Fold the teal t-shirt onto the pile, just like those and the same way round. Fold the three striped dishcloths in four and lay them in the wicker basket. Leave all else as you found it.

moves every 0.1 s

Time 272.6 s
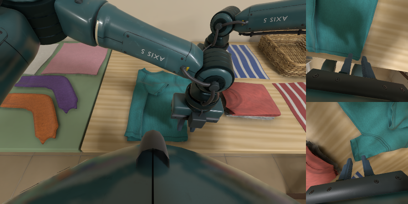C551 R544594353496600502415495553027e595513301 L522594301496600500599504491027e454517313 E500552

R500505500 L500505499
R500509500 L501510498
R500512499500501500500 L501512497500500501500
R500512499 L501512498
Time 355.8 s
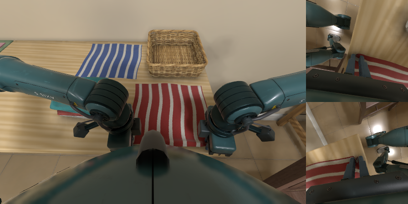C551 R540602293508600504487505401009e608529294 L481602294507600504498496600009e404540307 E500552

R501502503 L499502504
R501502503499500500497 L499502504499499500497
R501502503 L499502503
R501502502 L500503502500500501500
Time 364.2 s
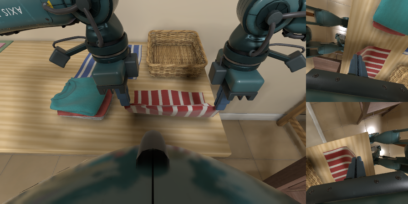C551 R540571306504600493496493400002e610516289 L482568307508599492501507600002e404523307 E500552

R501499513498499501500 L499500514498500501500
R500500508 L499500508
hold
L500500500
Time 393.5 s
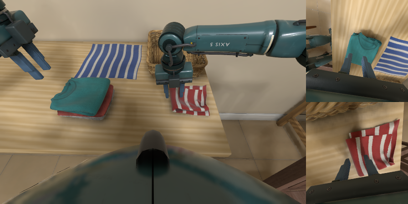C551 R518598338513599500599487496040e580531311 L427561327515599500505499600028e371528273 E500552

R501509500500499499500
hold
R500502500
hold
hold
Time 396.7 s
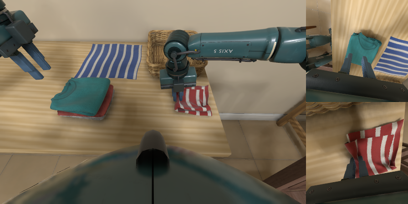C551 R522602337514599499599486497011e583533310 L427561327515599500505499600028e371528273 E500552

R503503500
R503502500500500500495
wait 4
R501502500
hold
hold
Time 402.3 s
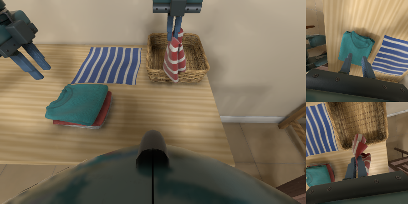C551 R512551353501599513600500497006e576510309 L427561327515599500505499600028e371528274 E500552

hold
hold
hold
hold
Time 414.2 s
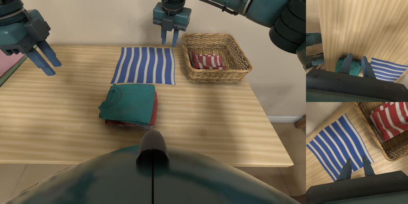C551 R513571379501598518592506461029e563523314 L432562333514599500504500600028e374528279 E500552

R501502494498514503500 L513506515
R500502493498513503500 L513506515500499500500
R500502492498513503500 L513506514
R501503493498513503500 L512507514500499501500
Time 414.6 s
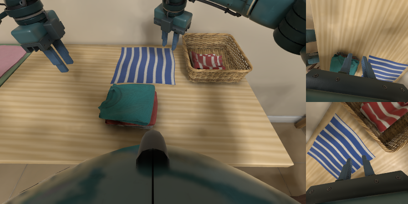C551 R514572376500599515582509443029e566523314 L437565339514599500503500600028e379528286 E500552

R501503493498513503500 L512508514500499501500
R500504493498514503500 L512508513
R500504492498514502500 L512508513500499500500
R501504492498513502500 L512508513
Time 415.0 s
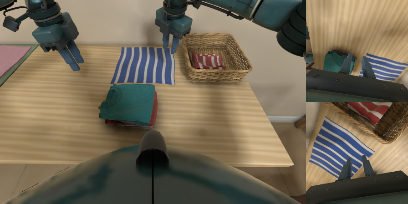C551 R514574373499599513568510428029e568524314 L442568345513599499502500600028e384529292 E500552

R501504493499513503500 L512509512501499501500
R501504493499513503500 L512509512501499501500
R501504493498513503500 L512509512
R500504493498514503500 L512510512500499500500
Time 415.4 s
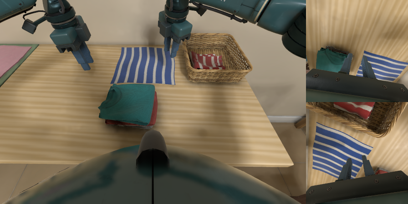C551 R514575370497599511552511416029e571525313 L448572350512599500501500600028e389530297 E500552

R501505493498514502500 L513511512500498501500
R502505492498513501500 L513512513
R502506492497513501500 L513513513501499501500
R502506492497513502500 L512514512501499501500
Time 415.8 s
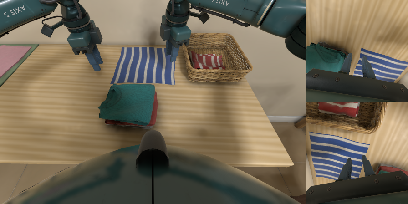C551 R515578367497600508534509406029e573526313 L453577355510599501499499600028e394532301 E500552

R502507491498514502500 L512514511501499501500
R502508492498514501500 L512514510501499501500
R501510492498513501500 L510515509
R501511492497513501500 L508516508501498500500
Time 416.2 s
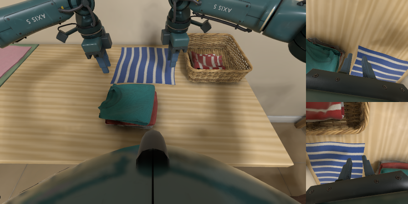C551 R515581363496600506514507401029e575528312 L458584359509600502497499600028e400534305 E500552

R502512492497513502500 L506516506
R502513493498513502500 L504516503500499501500
R502515494498512501500 L503516502
R501517496498510500500 L502515501
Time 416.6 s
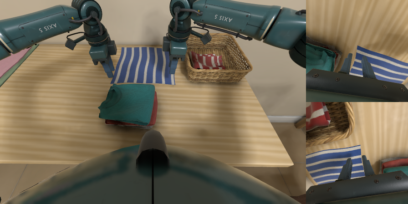C551 R516587361495600503496503400029e578531312 L460590361509600502496499600028e402537306 E500552

R501519497499507500500 L501513501
R500518497499505500500 L500509500
R501515498499503500500 L500507500
R500508499
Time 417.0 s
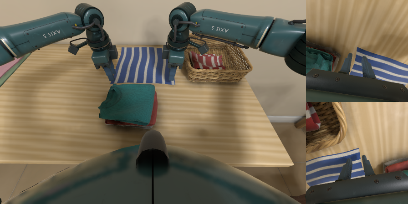C551 R516594360495600502489502401029e578535312 L460594361509600502496498600028e402539306 E500552

R500503500
hold
hold
R500504500500501501500 L500504501500499501500
R500509500 L500509502500498501500
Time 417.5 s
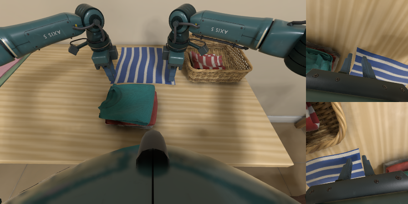C551 R516595360495600502489502401029e578536312 L460595361508600502495498600028e403539306 E500552

R500511500500501500500 L501512502500497501500
R500511500500501500500 L501511503500497502500
R500510500500501500500 L501511503500498502500
R501510500500501500500 L501510502500498501500
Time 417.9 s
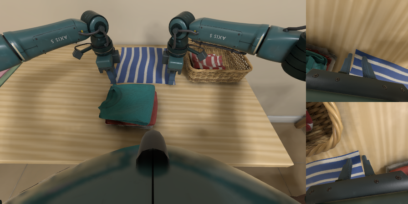C551 R516600360494600502487502401029e578538311 L460600362506600502492498600028e405541307 E500552

R500507500 L500506501
hold
L500500500
hold
L500501500
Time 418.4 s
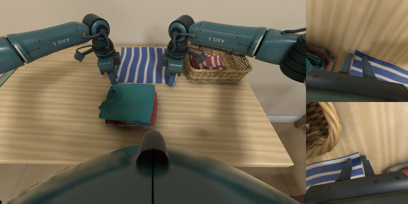C551 R516601360494600502487502401029e578539311 L460601362506600502490498600028e405542307 E500552

R500502500 L500503500
R500504500 L500505500
R500506500 L500506500
R500506500 L500506500
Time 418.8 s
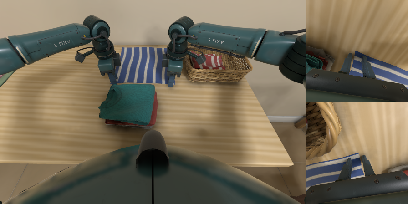C551 R516602360494600503487502401029e578539312 L460602363506600503490498599028e405542308 E500552

R500507500
R500506500 L500505500
R500505500
R500504500
L500504500
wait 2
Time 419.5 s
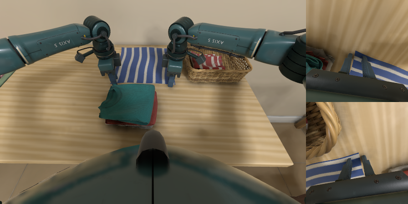C551 R516602360495600503487502401029e578539312 L460602363505600503490498599028e405542308 E500552

R500504501499500500494 L500504501500500500496
R500503502 L500504502
R500503502499500500495 L500503502499500500495
R500504502 L500503502
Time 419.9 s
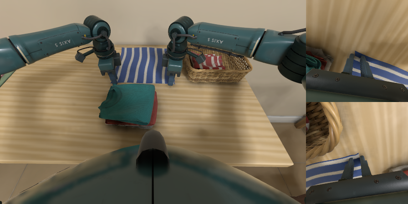C551 R516602361495600503487502401019e577539312 L460602363505600503490497599019e405542308 E500552

R501503502500500500493 L500504502499500500492
R501503503 L499504503
R501504503499500500497 L499503503499500500497
R501504503 L499503503
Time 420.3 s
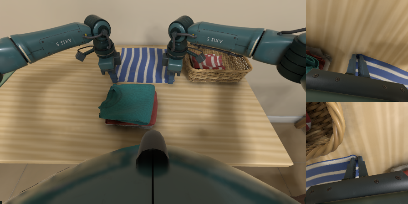C551 R516602362494600503487502401009e577539312 L460602364505600503490498600008e406542308 E500552

R501504503500500500497 L499504503500500500497
R501504503500500500500 L499504503
R501504502
L499503502
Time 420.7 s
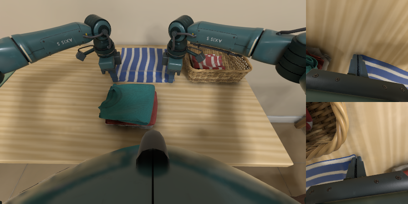C551 R516602363494600503487502401003e576540312 L460602365505600503490498600002e407542309 E500552

R501504501500500500495
L499504501
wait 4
L499503501
hold
hold
R501503500 L499504500
hold
hold
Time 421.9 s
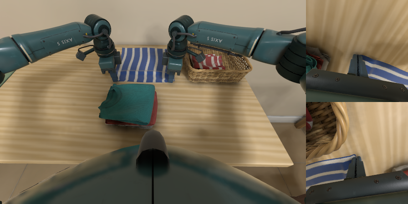C551 R516602363494600503487502401002e576540312 L460602365505600503490497599002e407542309 E500552

R501504500
L499503500
hold
hold
L499504500
hold
hold
hold
hold
hold
L499503500
hold
hold
L499504500
hold
hold
hold
hold
hold
hold
L499503500
hold
hold
L499504500
hold
hold
hold
hold
hold
hold
hold
L499503500
hold
hold
L499504500
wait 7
R501499500499499499500 L499499500499500500500
R501494499 L499493499498501500500
R500485498498498500500 L500485497498502500500
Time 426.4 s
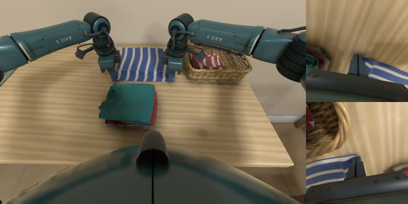C551 R517601362495600502488501401002e576539312 L460600365505600501491499600002e407542308 E500552

R500479496498497500500 L500478495499503500500
R500477495498497499500 L500477494499503500500
R499478494498497499500 L500477494499503500500
R499478493499497500500 L500478492499503500500
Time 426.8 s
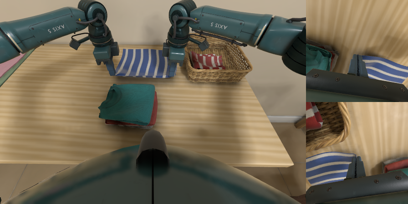C551 R516591360495600499492499400002e577535312 L460591362505600500496500600002e406538308 E500552

R500479491 L501478490499503499500
R500478490500498501500 L501479489
R500479489 L500479489500502499500
R501479490500499501500 L500479490500502499500
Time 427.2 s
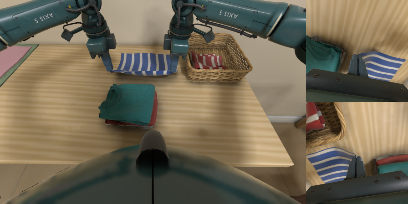C551 R516582356494600499495499400002e580530311 L460582357507600500499500600002e403534307 E500552

R500478491500498501500 L500478491500502500500
R500477493 L500477492
R500478494 L500478493
R500483495499499500500 L500483495
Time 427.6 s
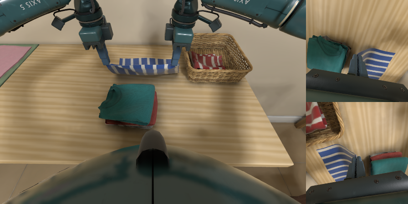C551 R516572353493600500496499400002e581526310 L460572354507600500500500600002e401530306 E500552

R500488497 L500488497
R500494498 L500494499
hold
hold
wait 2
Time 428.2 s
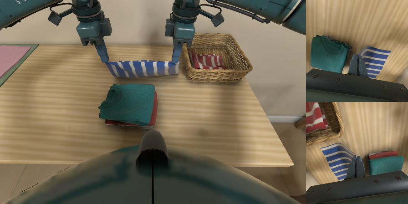C551 R516570352493600499497499400002e582525310 L460570354507600499500501600002e401529306 E500552

R500495499501499499500 L500494498
R499488497 L501487497501500499500
R499481496502500500500 L501481496
R499480496502500500500 L500481495502501500500
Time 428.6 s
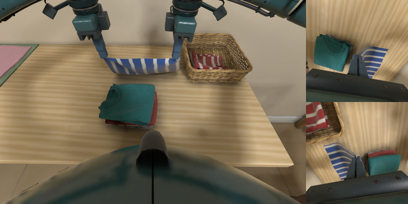C551 R516564351494600501497501400002e582522310 L460564352507600500500499600002e401527305 E500552

R500483497502500500500 L500483496
R500489498502500500500 L500488498502500500500
R500496501 L500496501
R500501503501499500500 L500502504502500500500
